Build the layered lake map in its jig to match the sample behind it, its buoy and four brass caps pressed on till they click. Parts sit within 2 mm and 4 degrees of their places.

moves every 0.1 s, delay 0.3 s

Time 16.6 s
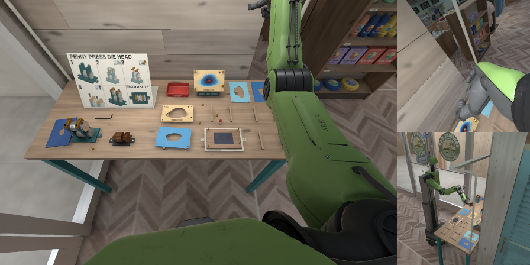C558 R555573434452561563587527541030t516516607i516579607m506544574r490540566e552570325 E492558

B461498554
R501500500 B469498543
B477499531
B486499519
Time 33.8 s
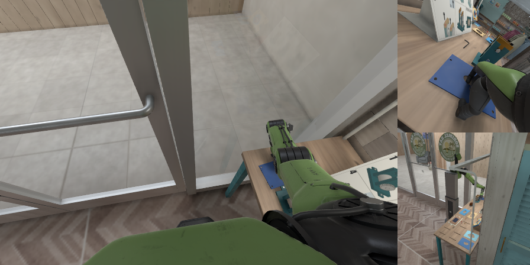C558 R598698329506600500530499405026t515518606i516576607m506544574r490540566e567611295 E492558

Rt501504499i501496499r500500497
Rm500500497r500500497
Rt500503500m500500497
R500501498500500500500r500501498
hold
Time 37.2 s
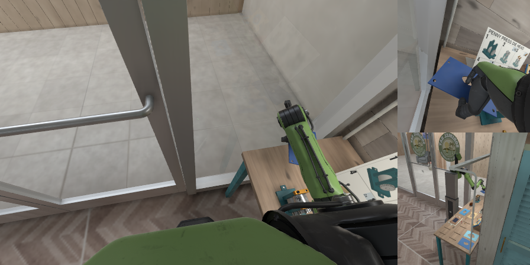C558 R599655335498599512597504477025t515520607i516575608m506545563r490543556e587617263 E492558

R486479497501482497500
R485479497501482497500
R485480498501484497500
R487482499501486497500
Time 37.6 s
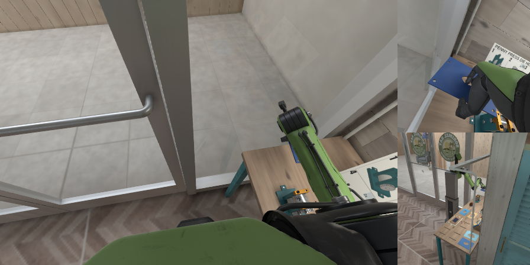C558 R594647334499599513600500505025t515520607i516575608m506545563r490543556e591615258 E492558

R491487500500490498500
R494492500500494499500
hold
R499499500
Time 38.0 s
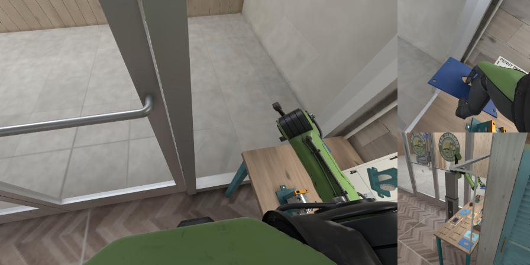C558 R589638333501599514596495527025t515520607i516575608m506545563r490543556e594614255 E492558

R499500500500500500500
hold
B500500499
B499500494
B498500485
B497500473
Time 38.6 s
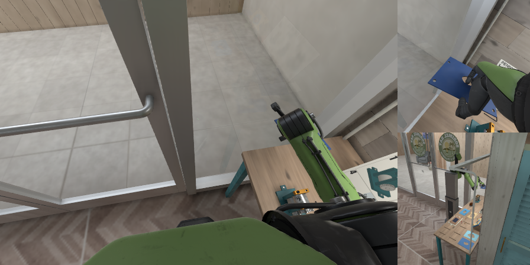C558 R588637333501599514595495530025t515520607i516575608m506545563r490543556e595614255 E492558

R501499498 B496500462
B495500452
R501500499 B494500444
B492500436
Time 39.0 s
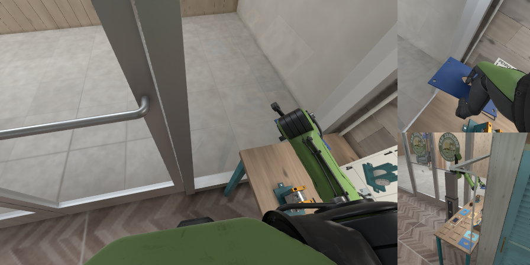C558 R588637333501599514595495530025t515520607i516575608m506545563r490543556e595613254 E492558

B491501429
B491501422
B490501418
R500499499 B490501416
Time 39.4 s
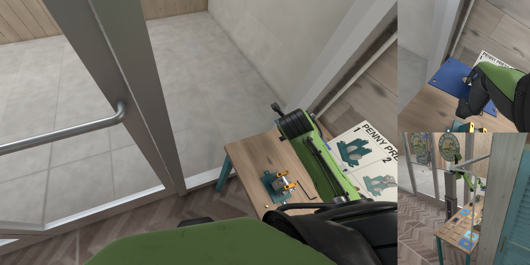C558 R588637333501599514595495530025t515520607i516575608m506545563r490543556e595613254 E492558

R500499499 B489501415
B490501416
B490501418
B490501422
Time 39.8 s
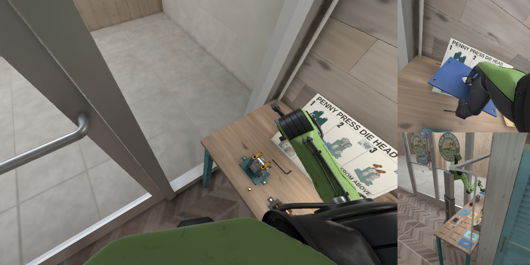C558 R588637333501599514595495530025t515520607i516575608m506545563r490543556e595613255 E492558

B491500427
B492500434
B493500442
B493500452
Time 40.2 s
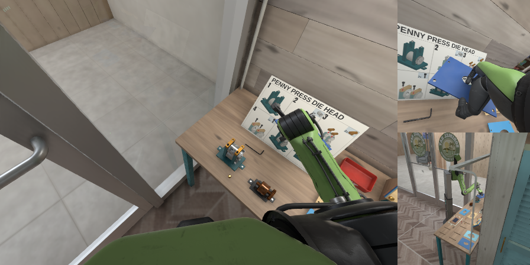C558 R588637333501599514595494530025t515520607i516575608m506545563r490543556e595613254 E492558

R499499501 B495500461
B496500472
B498500484
R499500501 B499500494
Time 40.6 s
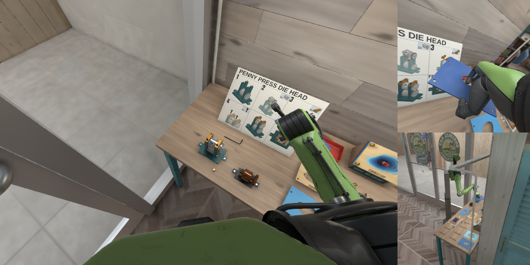C558 R588637333501599514595494530025t515520607i516575608m506545563r490543556e595613255 E492558

B503500494
B507500486
B513500475
B517499465
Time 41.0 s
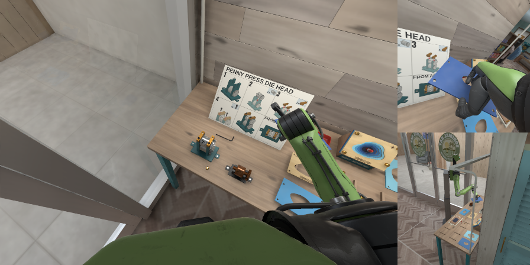C558 R588637333501599514595495530025t515520607i516575608m506545563r490543556e594613255 E492558

B521499457
R501500500 B525499450
B529499442
B532498434
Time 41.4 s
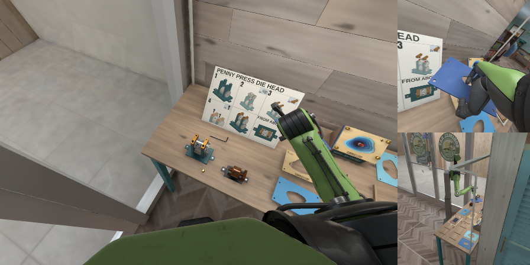C558 R588637333501599514595495530025t515520607i516575608m506545563r490543556e595613255 E492558

B534498428
B536498424
R501500500 B537497421
B538497417
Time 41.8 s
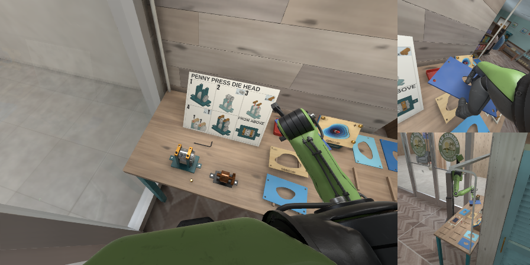C558 R588637333501599514595494530025t515520607i516575608m506545563r490543556e595613255 E492558

B538497418
B537497421
B535497423
B533497427
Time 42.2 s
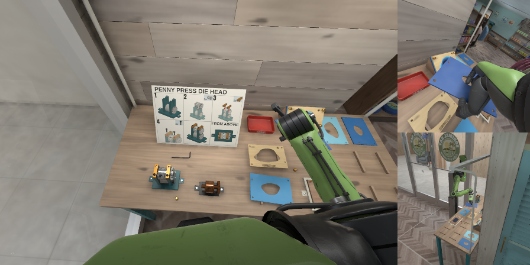C558 R588637333501599514595494530025t515520607i516575608m506545563r490543556e595613255 E492558

B531498433
B529498440
B525498447
B521499455
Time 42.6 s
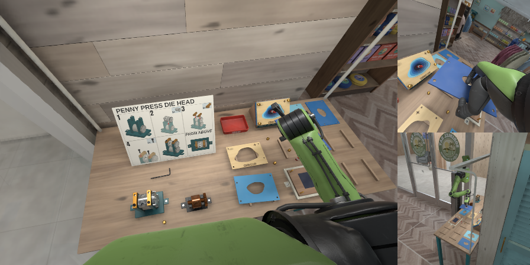C558 R588637333501599514595494530025t515520607i516575608m506545563r490543556e595613254 E492558

R500499499 B516499465
R500499499 B512499474
B507499483
R499499500
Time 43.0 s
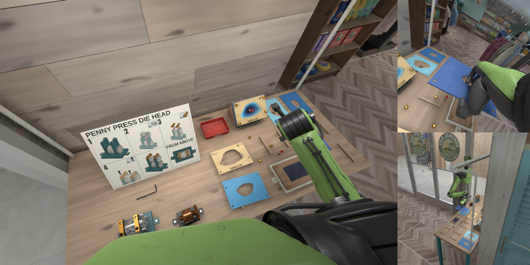C558 R588637333501599514595494530025t515520607i516575608m506545563r490543556e595613254 E492558

hold
hold
hold
hold
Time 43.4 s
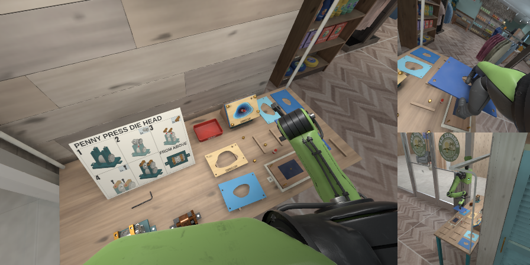C558 R588637333501599514595495530025t515520607i516575608m506545563r490543556e595613255 E492558

hold
hold
hold
R502502500500502500500 B500500500
